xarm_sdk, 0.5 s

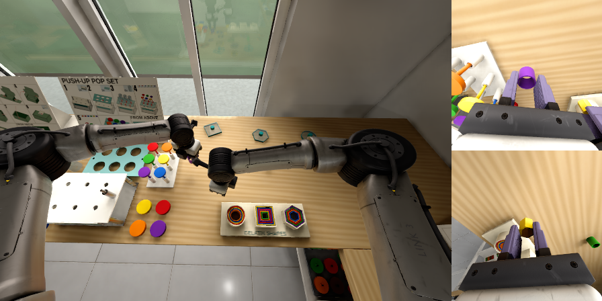R 418 38 91, 0 1 -100, 97 -25 0, 24. L 532 182 91, 1 0 -100, -29 -96 0, 31. Base. Camera 230 7 629, 54 5 -84, 10 -100 0
right.set_servo_cartesian([417.6, 38.0, 90.9, 179.9, -0.4, 75.7])
right.set_gripper_position(215)
left.set_servo_cartesian([532.4, 182.1, 90.6, -179.9, -0.4, -16.8])
left.set_gripper_position(281)
base.move(0.0, 0.0, 0.0)

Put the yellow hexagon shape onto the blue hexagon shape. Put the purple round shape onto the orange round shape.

right.set_servo_cartesian([387.0, -78.7, 103.0, 179.9, -0.2, 71.0])
right.set_gripper_position(205)
left.set_servo_cartesian([445.2, 93.9, 101.9, -180.2, 0.2, -36.5])
left.set_gripper_position(274)
base.move(0.0, 0.1, 0.0)
